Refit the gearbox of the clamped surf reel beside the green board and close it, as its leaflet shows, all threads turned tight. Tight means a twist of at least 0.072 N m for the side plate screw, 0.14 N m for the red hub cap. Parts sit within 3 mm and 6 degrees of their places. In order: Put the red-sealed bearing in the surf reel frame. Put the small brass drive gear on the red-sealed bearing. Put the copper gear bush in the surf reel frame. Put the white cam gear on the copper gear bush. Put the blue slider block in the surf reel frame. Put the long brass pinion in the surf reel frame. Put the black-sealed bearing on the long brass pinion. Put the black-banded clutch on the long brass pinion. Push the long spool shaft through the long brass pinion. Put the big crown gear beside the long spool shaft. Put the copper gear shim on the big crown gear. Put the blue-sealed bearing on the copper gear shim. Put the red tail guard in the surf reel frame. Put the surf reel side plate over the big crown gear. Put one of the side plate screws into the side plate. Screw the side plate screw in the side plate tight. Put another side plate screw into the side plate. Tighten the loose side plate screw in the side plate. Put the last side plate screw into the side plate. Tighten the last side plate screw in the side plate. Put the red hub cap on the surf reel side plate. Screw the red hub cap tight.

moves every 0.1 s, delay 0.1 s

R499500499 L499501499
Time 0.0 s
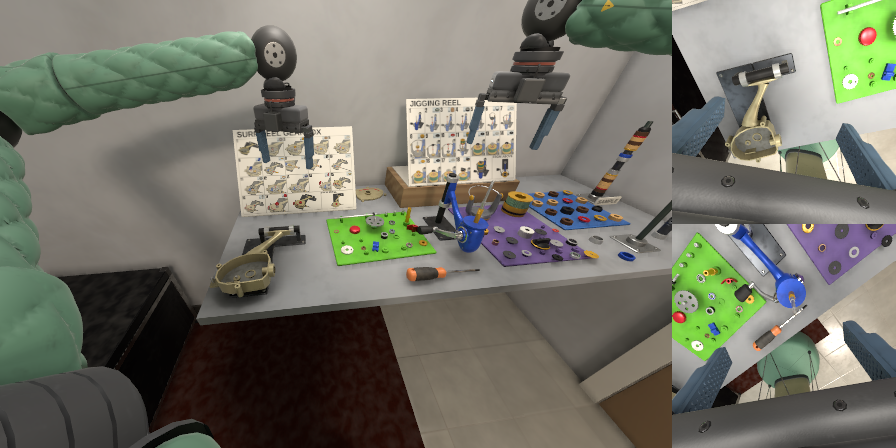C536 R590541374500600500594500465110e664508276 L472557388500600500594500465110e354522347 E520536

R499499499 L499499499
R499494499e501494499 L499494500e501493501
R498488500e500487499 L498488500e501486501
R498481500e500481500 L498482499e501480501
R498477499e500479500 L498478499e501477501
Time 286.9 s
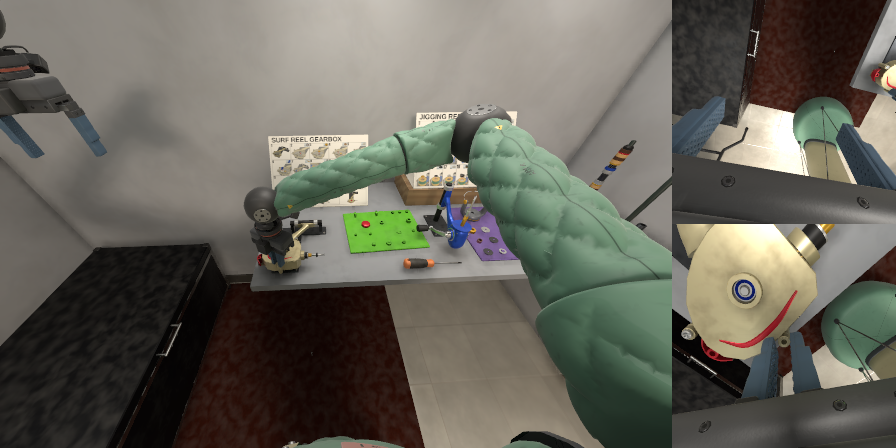C542 R458641361500600500593500462014e578549372 L368554360500600500600500506110e310535257 E496541

R500501501499444500500
R501502501500444500500e497496500
R501502501500443501500
R501501501500444501500
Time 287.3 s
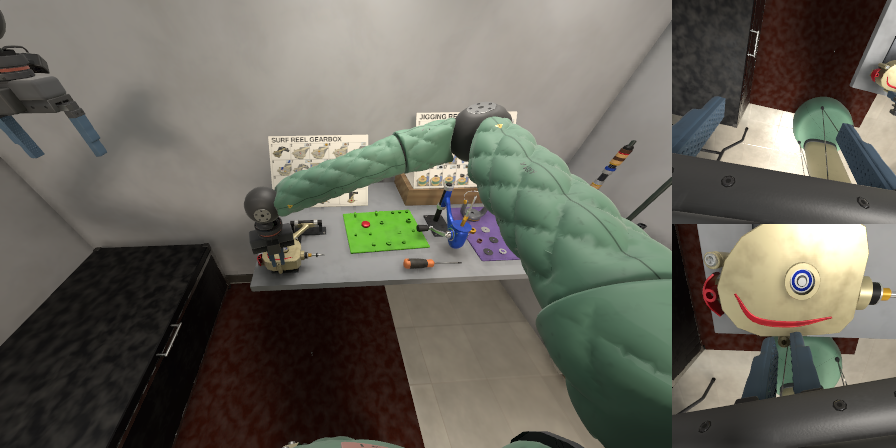C542 R458641361500600500592500540014e578548372 L368554360500600500600500506110e310535257 E496541

R501502501500443500500
R501502501500443500500e495494500
R501502501500444500500
R501501501500461500500
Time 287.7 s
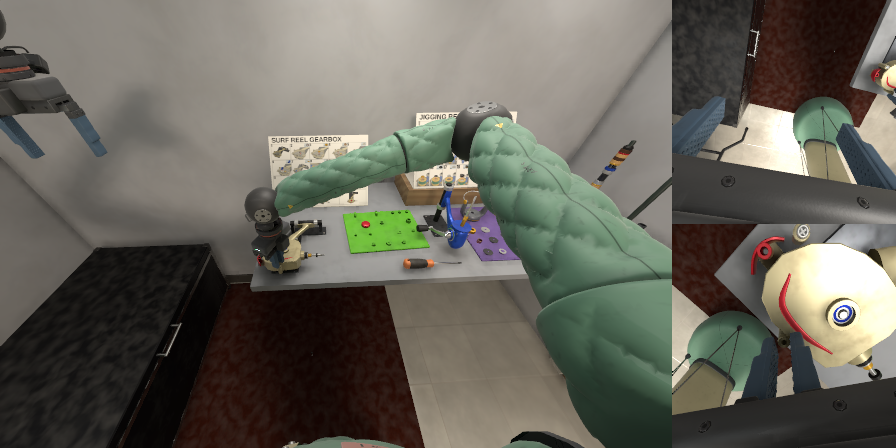C542 R458641361500600500534500594014e578548372 L368554360500600500600500506110e309535257 E496541

R501501501500483500500
hold
hold
R500502500500523500486
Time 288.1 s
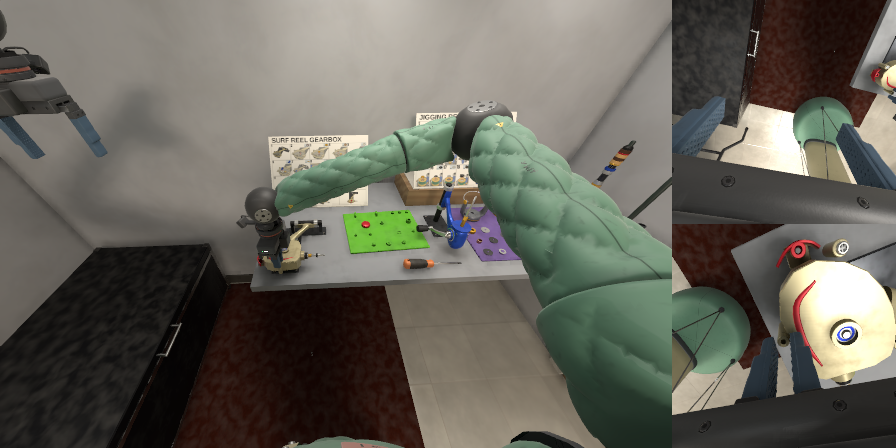C542 R458641361500600500510500600014e578548372 L368554360500600500600500506110e309535257 E496541

R500502500500546500500
R501502501500556500500e497499500
R501502502500557500500
R501501501500557500500
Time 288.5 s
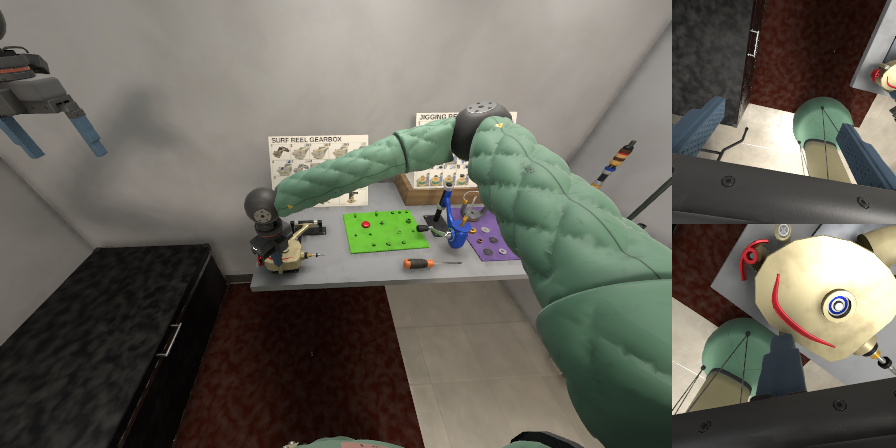C542 R458641361500600500565500576000e577548372 L368554360500600500600500506110e309535257 E496541

R501501501499556500500
R501502501499557500500e498498500
R501502501500557500500
R500501501500557500500
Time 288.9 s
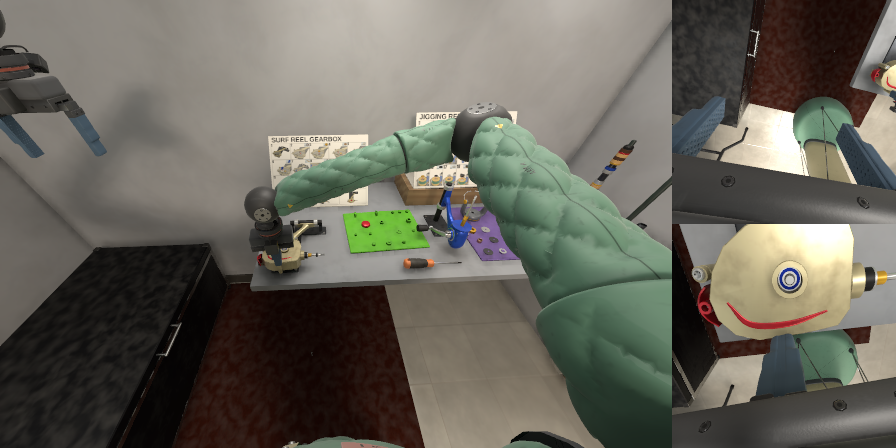C542 R458641361500600500600500505000e578548372 L368553360500600500600500506110e309534257 E496541

R501501500500556500500
R501502501500557500500
R501502501500556500500
R501502501500557500500e498498500
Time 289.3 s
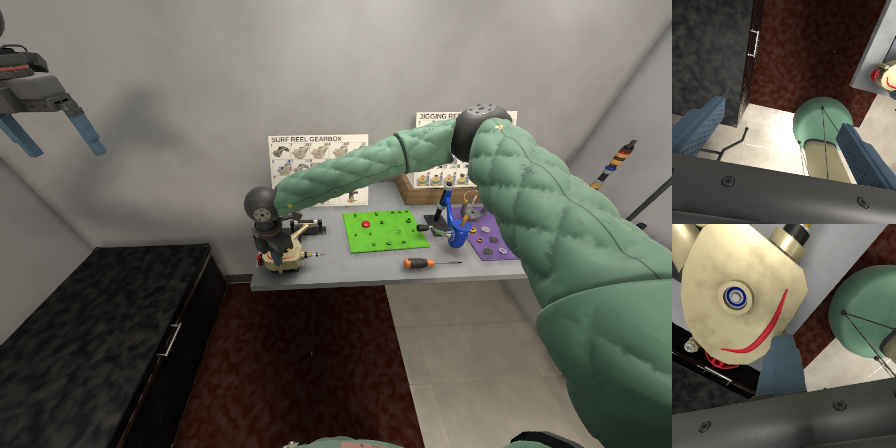C542 R458641361500600500573499431000e578549372 L368553360500600500600500506110e310535257 E496541

R501501501500557500500
R500501501501558500500
R501502501500557500500
R501501501500556500500
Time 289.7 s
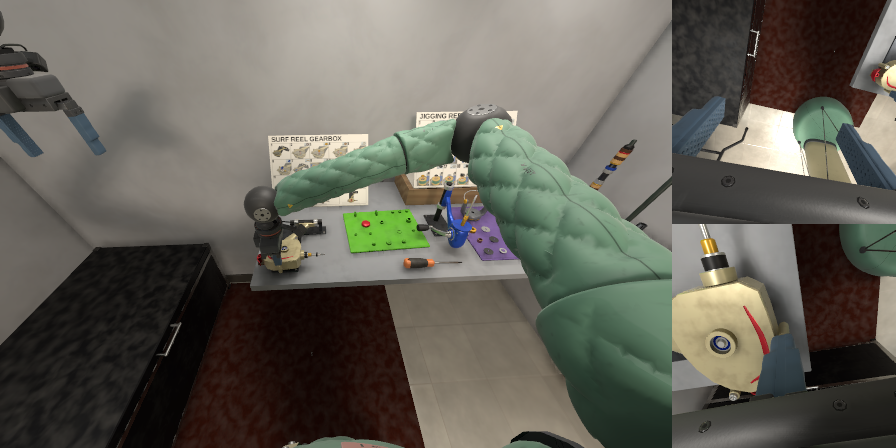C542 R458640361500600500500500400000e578549372 L368553360500600500600500506110e310534257 E496541

R501501501500557500500
R500501501500557500500e498499501
R501502501500556500500
R501502501500556500500
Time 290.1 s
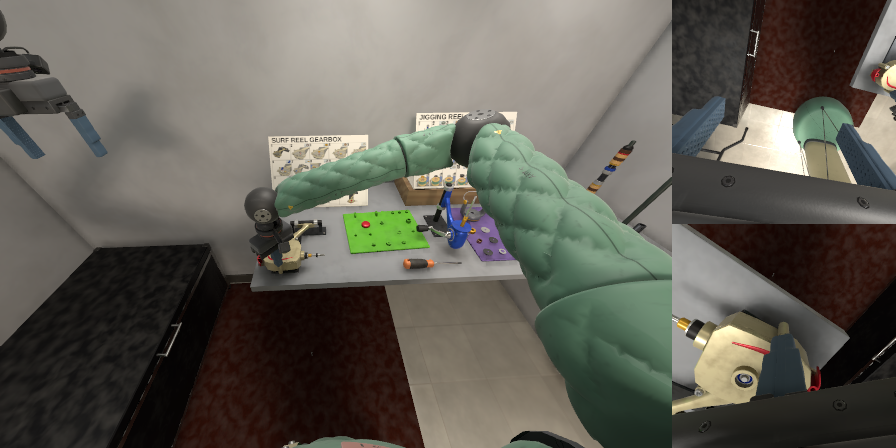C542 R458642361500600500428500431000e579553372 L368555360500600500600500506110e310536257 E496541

R501504500500557500500e498502500
R500501502500556500500e498498500
R501501501500556500500
R501501501500556500500
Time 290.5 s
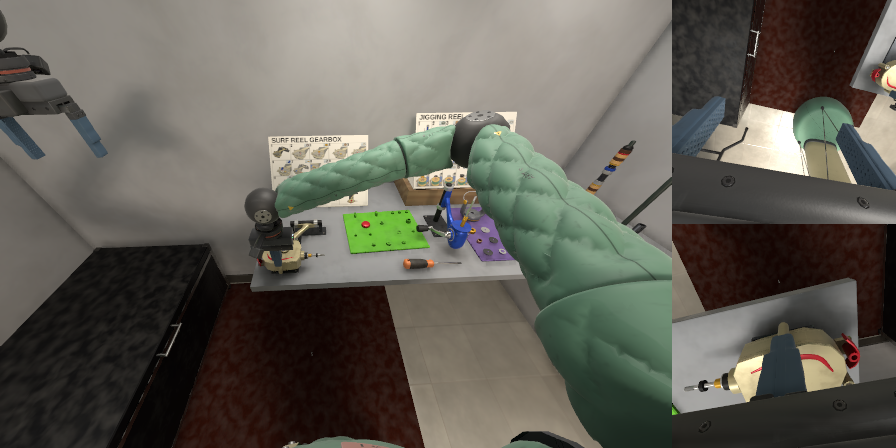C542 R458641361500600500400500505000e579552373 L368554360500600500600500506110e310535257 E496541

R501502501500557500500
R501502501500556500500e497501500
R501501501500557500500
R501501501500537500514
